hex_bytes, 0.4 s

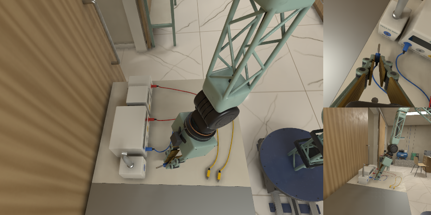R -51 743 214, -41 90 -13, -30 1 95, 13. Base. Camera 818, -10 85 52, 99 11 0

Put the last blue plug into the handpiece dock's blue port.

8C07CD9336A37F8AC6FFD800800800
